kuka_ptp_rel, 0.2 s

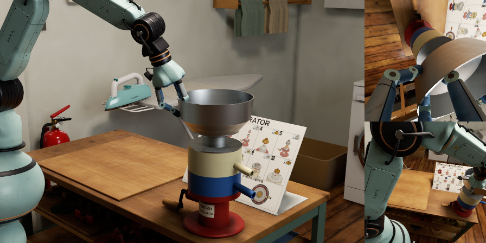R joints 64 20 95 21 45 -41, 301 -494 364, 30 -21 -93, 77 -52 37, 0, tips 0 -13 146, 5 1 145, -4 1 146. Torso joints 312. Base. Camera -715 -1511 721, 68 68 -26, 71 -71 0

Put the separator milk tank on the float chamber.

PTP_REL {A1 -0.06, A2 0.20, A3 -0.23, A4 -0.32, A5 0.30, A6 0.29}
SET_thumb({thumb_x 0.0, thumb_y -14.5, thumb_z 7.2})
SET_index({index_x 17.4, index_y 10.2, index_z 12.5})
SET_middle({middle_x -18.6, middle_y 11.4, middle_z 13.5})
